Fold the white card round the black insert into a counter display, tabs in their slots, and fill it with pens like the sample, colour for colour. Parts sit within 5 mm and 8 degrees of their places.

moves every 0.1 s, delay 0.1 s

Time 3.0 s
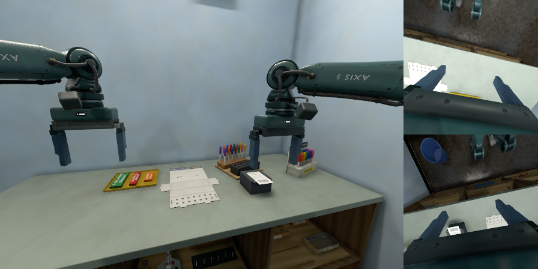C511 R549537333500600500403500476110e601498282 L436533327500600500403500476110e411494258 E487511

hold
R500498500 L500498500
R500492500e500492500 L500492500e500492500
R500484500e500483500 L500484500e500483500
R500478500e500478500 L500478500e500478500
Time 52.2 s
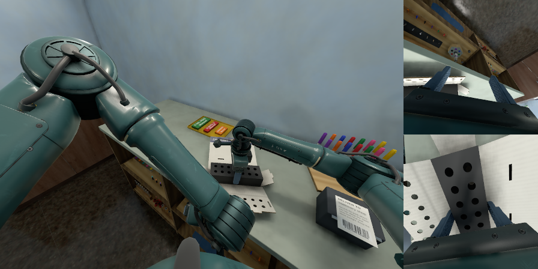C535 R535614341500600500509500600075e599565301 L502608298480588543404474509090e460512299 E496536

R498483504492502507488 L498514512e491519509
R497491505490503510500 L498509508e493514506
R497498506488504511492
R497500506487504512500
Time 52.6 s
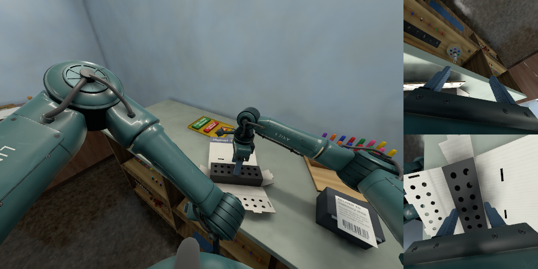C535 R535606343491599490511511599061e598563302 L501614303480588543404474509090e458519302 E496536

R496500506487504512491
R496500506487504512500
R497500507487504512492
R497500507487504512500
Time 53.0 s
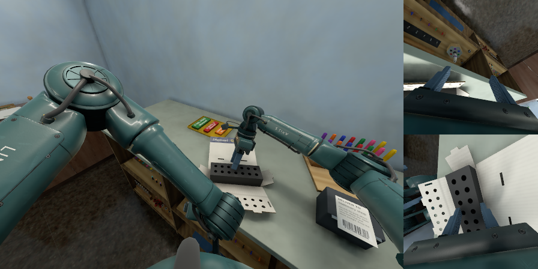C535 R533606346472592471513533593044e595565303 L501614303480588543404474509090e457519302 E496536

R497499507487504511491
R497499507487504511500
R497499508488504511495
R498504507490503510500
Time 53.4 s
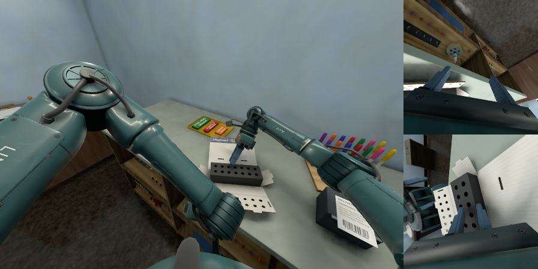C535 R532606349455578456510554584027e589567305 L501614303480588543404474509090e457519302 E496536

R498507505492502508500
R499506502
R500502500499501501500
hold
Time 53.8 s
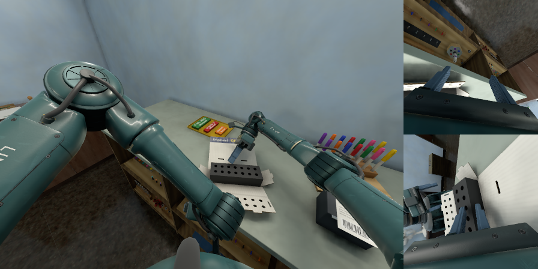C535 R531608351445566448506565576022e583568307 L501614303480588543404474509090e457519302 E496536

hold
R500506500
R500511499
R500513498
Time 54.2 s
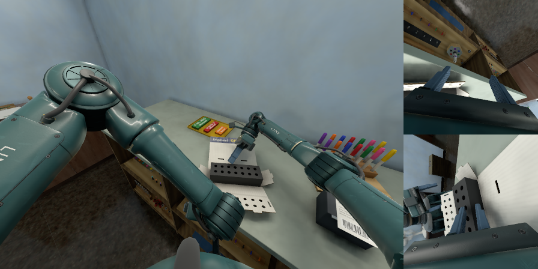C535 R531609351445566449507565576022e584569307 L501614303480588543404474509090e457519302 E496536

R500512499 L500499501500500500503
R500513498 L501494506500500498500
R500513498500500498500 L502488511500500496504
L502484514501500495500
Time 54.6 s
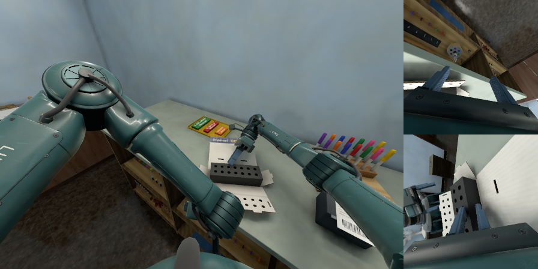C535 R531611351444565449506565576024e583569307 L501613304481588543404475509093e456518303 E496536

L502483516501500495500
L502483518501500495500
L502484519501500495505
L501486519501499493500
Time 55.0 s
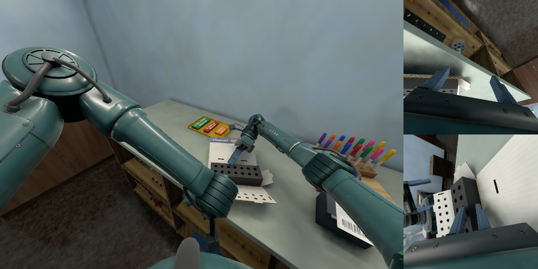C535 R531610351444565448506565575024e582569308 L502605309488589544402483510094e449514302 E496536

L501487520500499490503
L500490521499500488500
L501492522499500487503
L500494523499499487500
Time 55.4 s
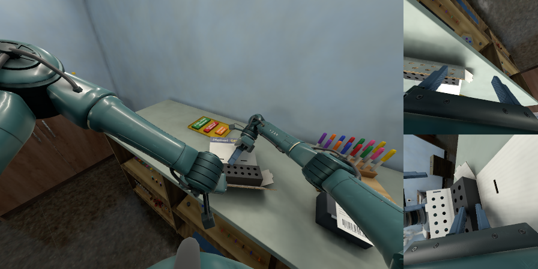C535 R531610351444564448506566575024e582569308 L502600317501590544401497510102e437512301 E496536

L500496524498499488503
L501498524498499489500
L502500523498500489500
L502501523498500490500
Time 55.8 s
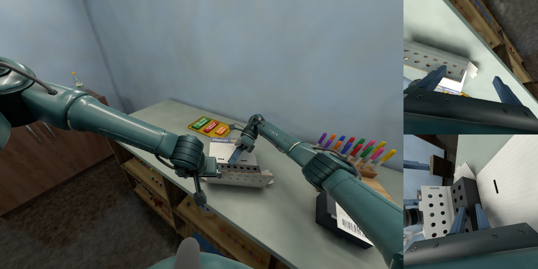C535 R531610351444565448506566575024e582569308 L503598326517590541402515509108e425516300 E496536

L502504522498500491500
L503506522497500491500
L503509520496500491500e493513501
L503511519496500492500
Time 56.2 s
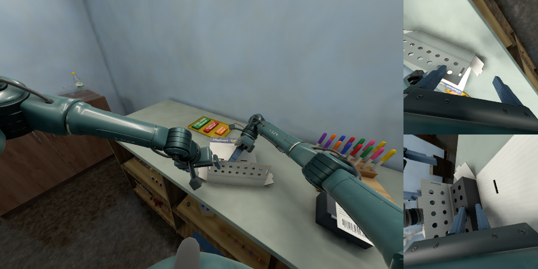C535 R531610351444565448506565575024e582569308 L504599336531588538405529509108e419522300 E496536

L502514519496500492500
L502517518496500493500
L501519515497500495500
L501521511497500494500
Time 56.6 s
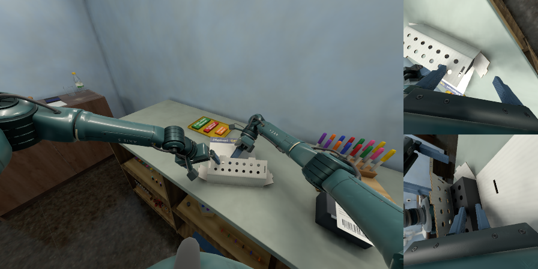C535 R531610351444565448506565576024e582569308 L505604343542585532410542509108e417529301 E496536

L501521507498499493500
L503515502499499495500
L504507499499500498492
L506502498499500500500
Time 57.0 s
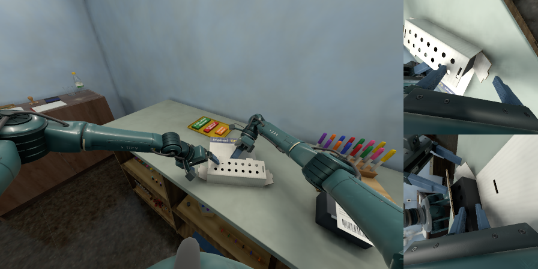C535 R531610351444565448506565575024e582569308 L506610346551580531415551508108e415537301 E496536

L507501499499500500482
L506501499
L505502499499500500488
L506500499
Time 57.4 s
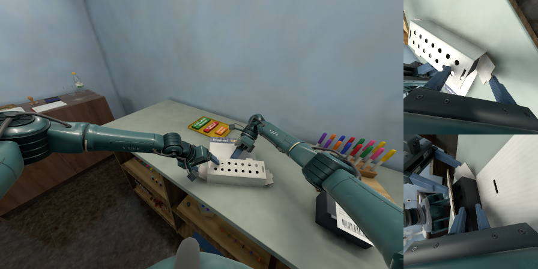C535 R531610351444565448506565575024e582569308 L508609346553579530416553508089e415537302 E496536

L505501499498500500488
L507500499499500499500
L506500499499500499488
L507499499
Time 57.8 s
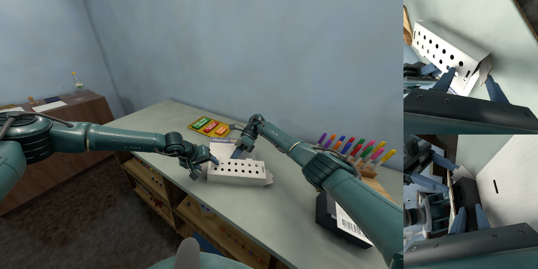C535 R531610351444565448506565575024e582569308 L510608346554578530417555508069e416538302 E496536

L506501499499500500500
L506501499
hold
L505501499499500500490
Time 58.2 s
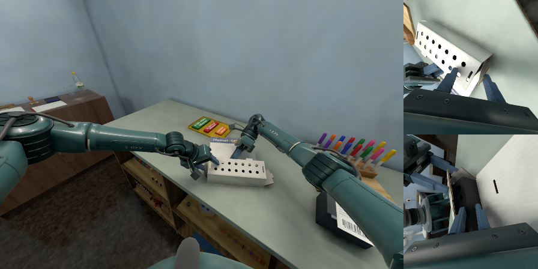C535 R531610351444565448506565575024e583569308 L512607346555578530417556508059e417538302 E496536

hold
hold
hold
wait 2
R500505500 L503502500500500501493
